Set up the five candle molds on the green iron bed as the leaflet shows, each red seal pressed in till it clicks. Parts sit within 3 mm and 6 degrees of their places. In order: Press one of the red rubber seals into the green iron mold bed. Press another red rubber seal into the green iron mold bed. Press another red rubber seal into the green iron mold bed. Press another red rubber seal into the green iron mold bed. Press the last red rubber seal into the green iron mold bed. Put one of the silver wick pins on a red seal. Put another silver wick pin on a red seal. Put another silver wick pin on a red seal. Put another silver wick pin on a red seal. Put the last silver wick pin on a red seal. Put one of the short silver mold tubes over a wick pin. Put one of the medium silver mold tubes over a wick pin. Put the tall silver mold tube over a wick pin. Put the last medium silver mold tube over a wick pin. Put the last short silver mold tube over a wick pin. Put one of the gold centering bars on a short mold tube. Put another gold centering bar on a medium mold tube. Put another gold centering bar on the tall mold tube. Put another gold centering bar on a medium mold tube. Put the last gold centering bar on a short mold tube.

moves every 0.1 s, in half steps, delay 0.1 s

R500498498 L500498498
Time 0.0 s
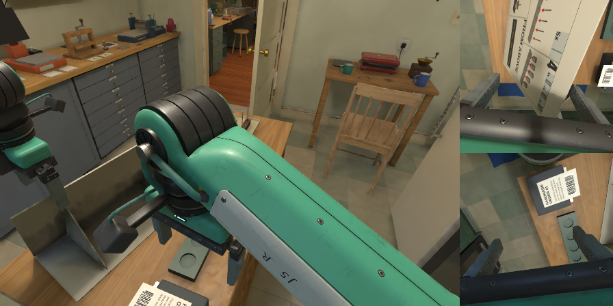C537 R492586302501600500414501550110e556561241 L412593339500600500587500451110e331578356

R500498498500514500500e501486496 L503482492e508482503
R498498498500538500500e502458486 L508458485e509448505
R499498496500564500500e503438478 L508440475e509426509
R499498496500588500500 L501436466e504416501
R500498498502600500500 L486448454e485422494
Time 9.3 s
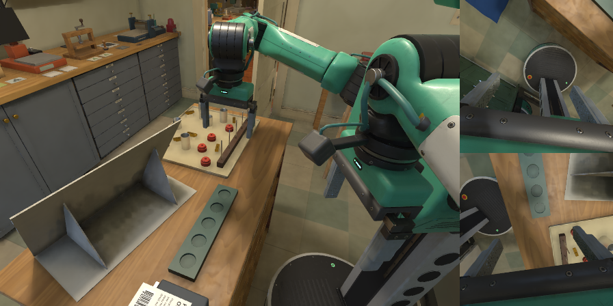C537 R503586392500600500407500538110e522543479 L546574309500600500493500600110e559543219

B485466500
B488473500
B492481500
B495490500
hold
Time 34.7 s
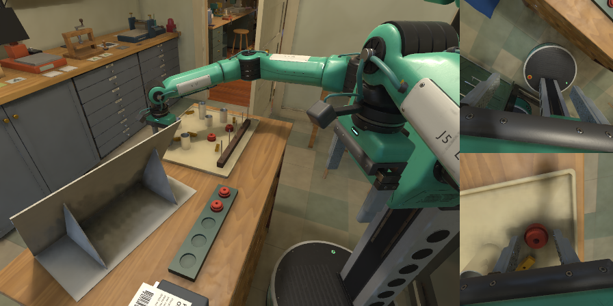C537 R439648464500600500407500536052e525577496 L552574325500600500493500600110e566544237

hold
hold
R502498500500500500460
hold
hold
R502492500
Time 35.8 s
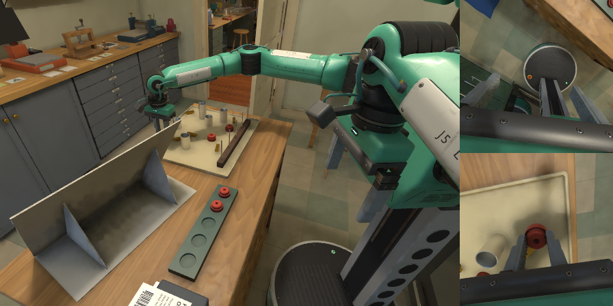C537 R439635464500600500407500536030e526571498 L552574325500600500493500600110e566543237

R539394483
R558408474
R573424466
R587444458
R596462451e526482530
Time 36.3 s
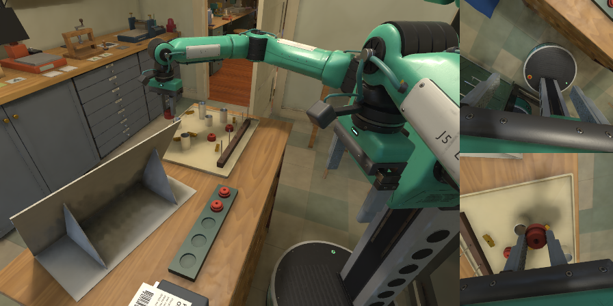C537 R451609458499600500407499536030e532560506 L552574325500600500493500600110e566544237

R599482443e521488523
R597492439e518494519
R596500433
R593500428
R588500423
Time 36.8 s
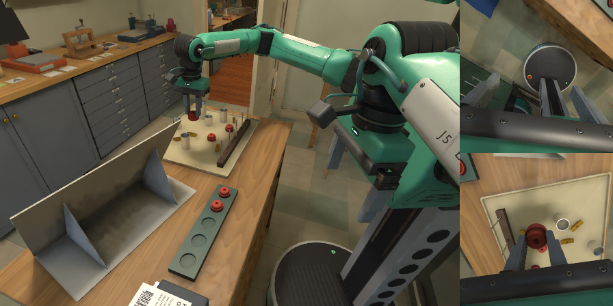C537 R478604441499600500407499536030e538557513 L552574325500600500493500600110e566543237

R582500417
R575500412
R568500407e462488452
R557498399
R543498393
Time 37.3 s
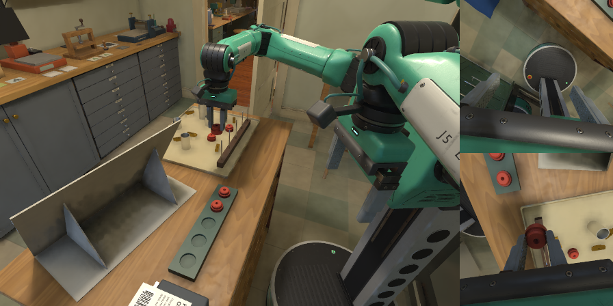C537 R497605419500600500407499537030e530555503 L552574325500600500493500600110e566543237

R528500389
R512500389
R495504390
R483512393e458500399
R472528399e464506398
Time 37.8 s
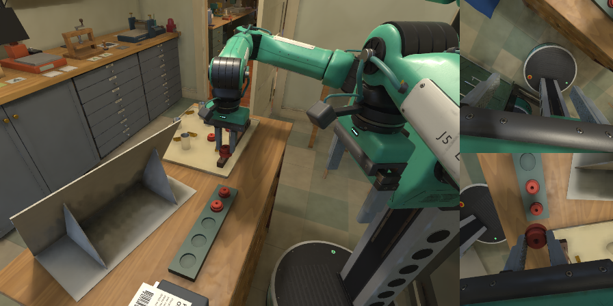C537 R501605392500600500407500537030e519554483 L552574324500600500493500600110e566543237

R464544408
R464566424
R468584443
R477598464
R485604480
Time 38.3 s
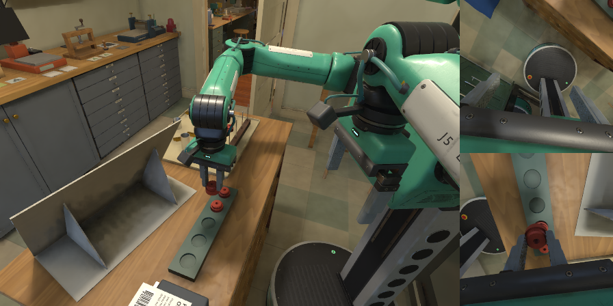C537 R492619369500600501407500537030e511560460 L552574324500600500493500600110e566543237

R493596493
R498580500
R502546502
hold
hold
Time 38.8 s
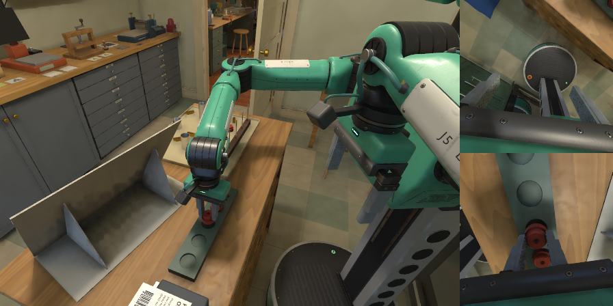C537 R490642365500600500407500536030e511573455 L552574324500600500493500600110e566543237

R501498504
hold
hold
R501500504
hold
R501498504
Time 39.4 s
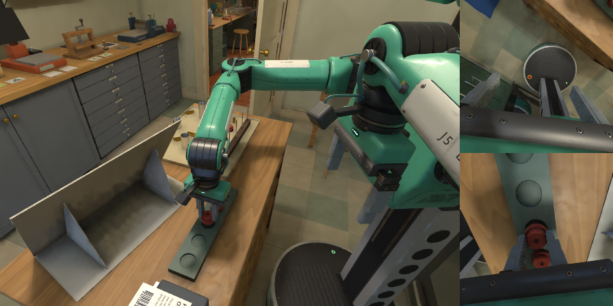C537 R490642366500600500407500536030e511573455 L552574324500600500493500600110e566543237

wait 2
R502498502
R502502502
R502512500
R502518500
R502518500
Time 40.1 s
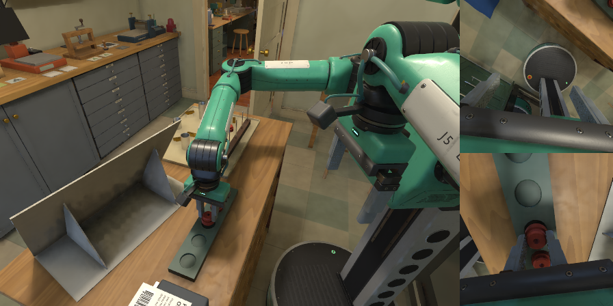C537 R490644366500600500407500536030e511574455 L552574324500600500493500600110e566543237

R502514502
R502516502
R501522504
R501530504
R501534504
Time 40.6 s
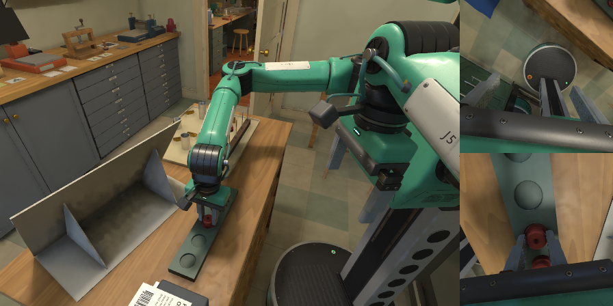C537 R490646365498600500407498536030e511575455 L553574324500600500493500600110e566543237

R501534504
hold
hold
hold
R501522506
R501512506
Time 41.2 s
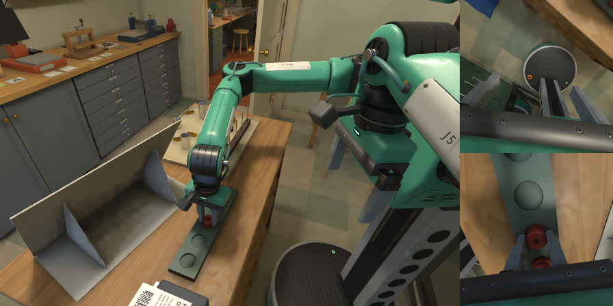C537 R490647365499600499407499536030e511576455 L552574324500600500493500600110e566544237

R501506506
R501502506
R501498504
hold
R501496504
hold
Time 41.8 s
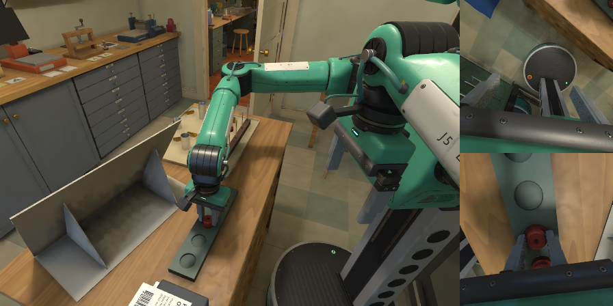C537 R490647365499600500407499536030e511576455 L552574324500600500493500600110e566543237

hold
R501496504500500498522
hold
R501496504
hold
R503480505
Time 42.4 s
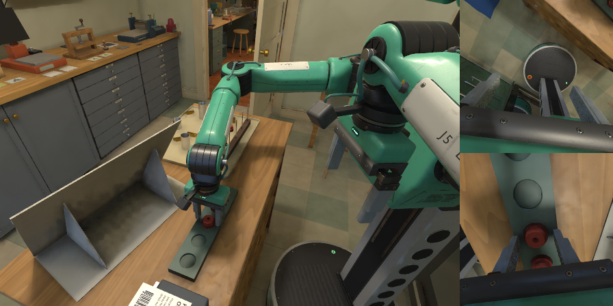C537 R490646366500600500407500536052e511575455 L552574324500600500493500600110e566543237

R507448507
R519426521
R537422542
R548432563
R553448580e519464581
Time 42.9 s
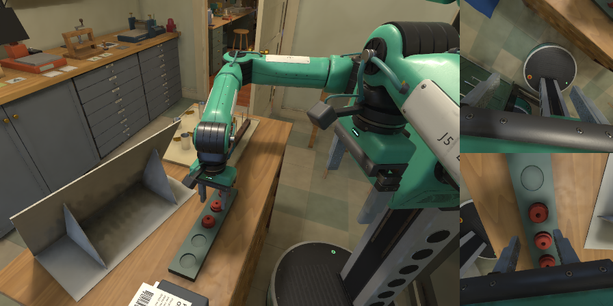C537 R495631372500600500407500536052e511568461 L552574324500600500493500600110e566543237

R550466592
R543476599
R534484606
R525490607
R515492609
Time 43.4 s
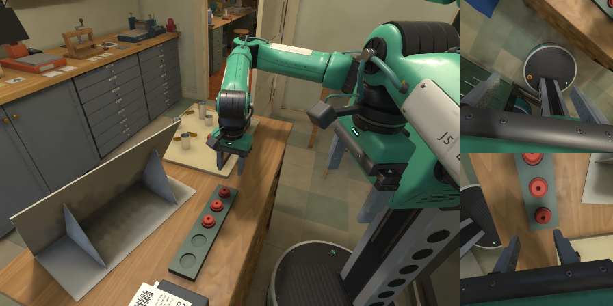C537 R506624397500600500407500536052e519562486 L552574324500600500493500600110e566544237

R505492610
R497492611e564498590
R490492612e567494582
R487490607
R481490608
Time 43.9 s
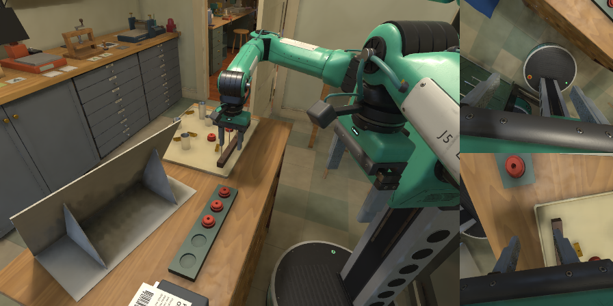C537 R506622426500600499407500536052e536562511 L552574325500600500493500600110e566543237

R473492605
R469492603
R468494600502500502500
R463498602
R462508600e541502526
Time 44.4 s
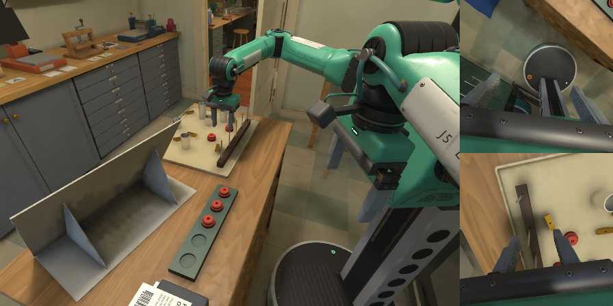C537 R497620456500600500407500536052e556563528 L552574325500600500493500600110e566543237

R460520595e533502521
R462538585
R466562572
R477576551
R488576529
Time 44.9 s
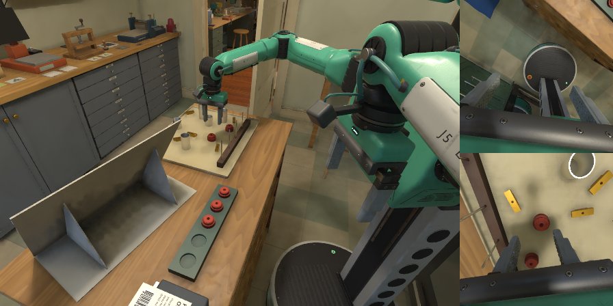C537 R488631476500600500407500536052e562565532 L552574325500600500493500600110e566543237

R496556512
R500526500
hold
hold
hold
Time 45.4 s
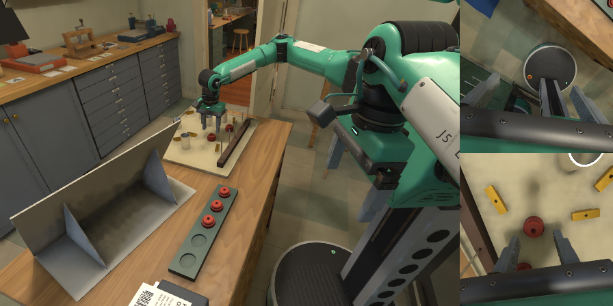C537 R486641479500600500407500536052e562569531 L552574325500600500493500600110e566543237

hold
hold
R503496496
hold
R503496496
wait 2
R503516496
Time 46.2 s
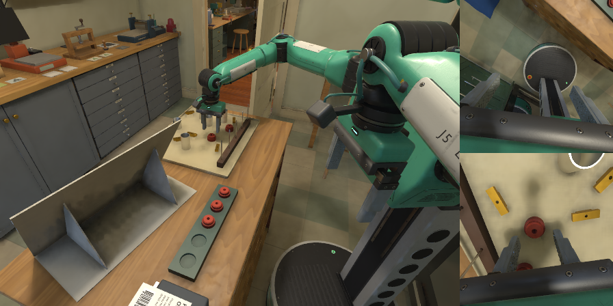C537 R486641478500600500407500536052e561569531 L552574325500600500493500600110e566543237

R505532493
R505534495
R504526499
R502512500
hold
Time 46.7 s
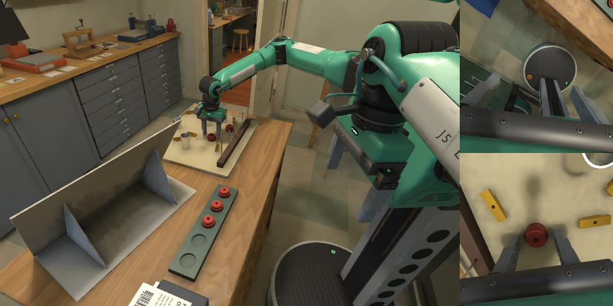C537 R487648478500600500407500536052e561571531 L552574325500600500493500600110e566543237

R502498498
hold
R502498498500500500460
R502498498500500500460
R502498500500500500460
R502498500500500500470
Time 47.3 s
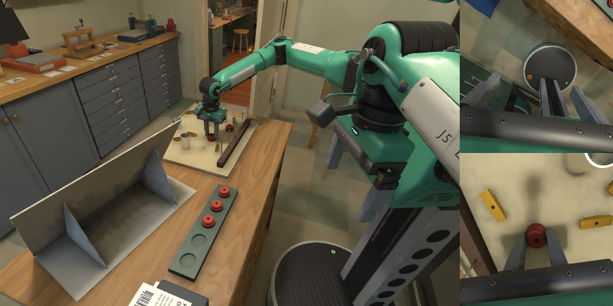C537 R487648477500600500407500536030e560571531 L552574325500600500493500600110e566543237

R502492498
R505462497
R507428495e505476505
R514404484e505470507
R526398471e506472503
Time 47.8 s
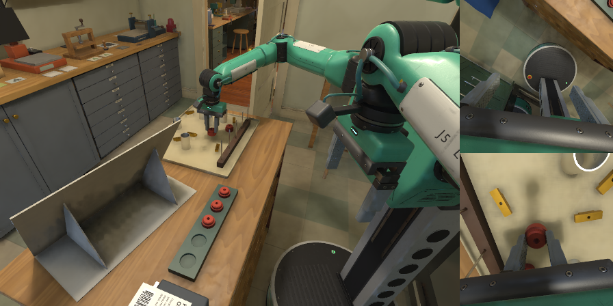C537 R488635476500600500407500536030e562567532 L552574325500600500493500600110e566543237

R537404453e500476500
R545422436e491478495
R550444416e474480484
R548464402
R541484395
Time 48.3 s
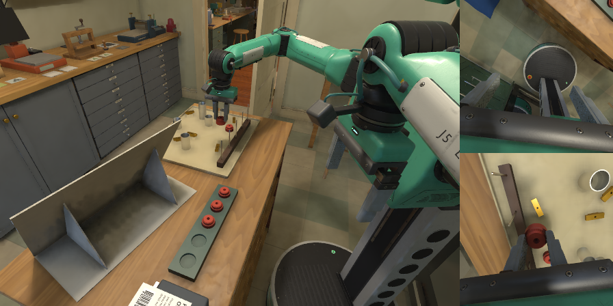C537 R498618461500600500407499536030e561562531 L552574325500600500493500600110e566544237

R534496390
R524502386
R516504385e420490434
R510506386
R502504387
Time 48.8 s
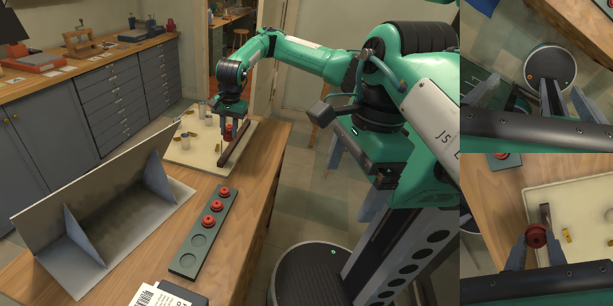C537 R504618428500600500407500536030e539560514 L552574325500600500493500600110e566544237

R496504386
R490504387
R484504387e435500402
R479504388e442498397
R477504390e450502398
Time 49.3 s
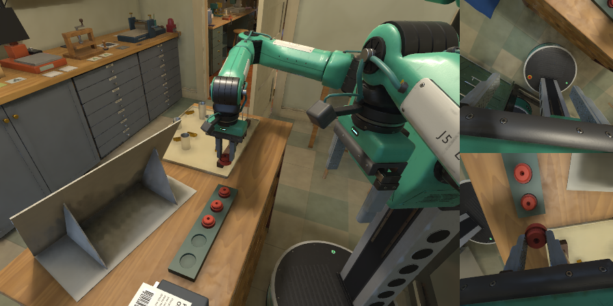C537 R501619401500600500407500536030e523560494 L552574324500600500493500600110e566543237

R473504391e457502393
R469506393
R466510394
R464518398
R463530402
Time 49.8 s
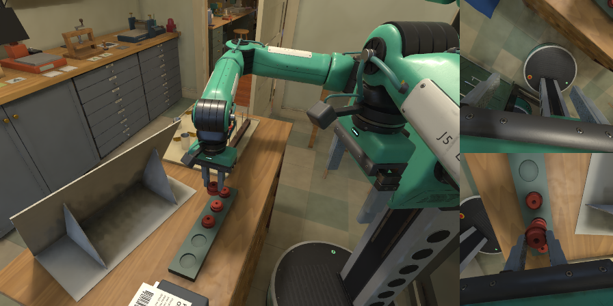C537 R493622371500600501407500536030e512561465 L552574324500600500493500600110e566543237

R466550412
R468564427498500502500
R478574453
R489570478
R495544495
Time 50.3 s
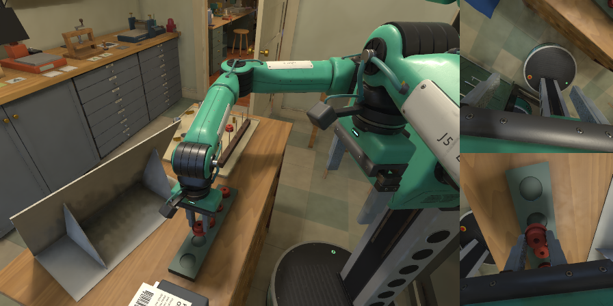C537 R485638352500600500407500536030e510570441 L552574324500600500493500600110e566543237

hold
hold
hold
hold
hold
R501500506
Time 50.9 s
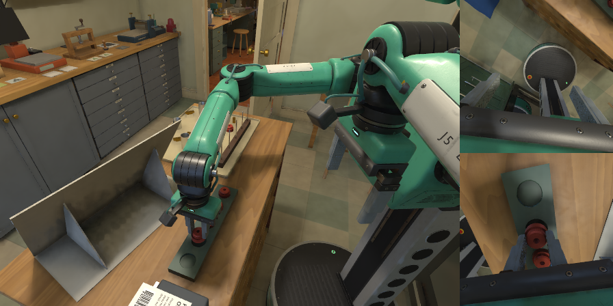C537 R485641351500600500407500536030e510573440 L552574324500600500493500600110e566543237

hold
R501498504
hold
hold
R502508500
R502516498
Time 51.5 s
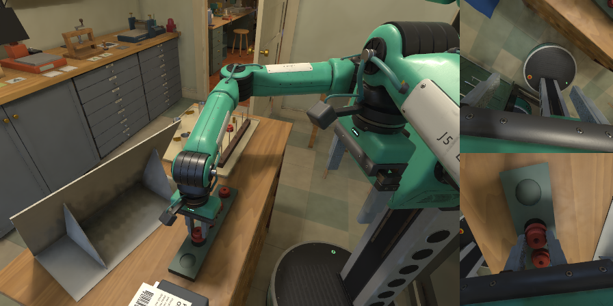C537 R484641352500600500407500536030e510573440 L552574324500600500493500600110e566543237

R502520500
R502516502
R504516503
R502520502
R502526502
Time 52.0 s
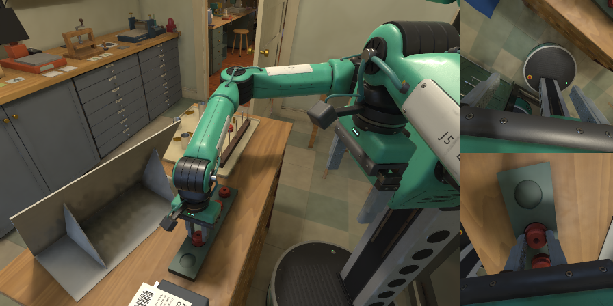C537 R484646351500600500407500536030e510575440 L552574324500600500493500600110e566543237

R501532504
R501534504
hold
hold
R501522504
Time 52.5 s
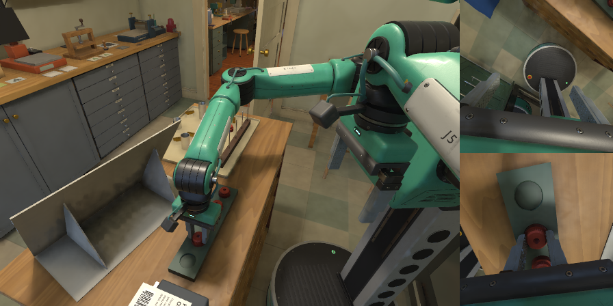C537 R484647351499600499407500536030e510576439 L553574324500600500493500600110e566544237

R501512504
R501504504
R501496504
R501494504
hold
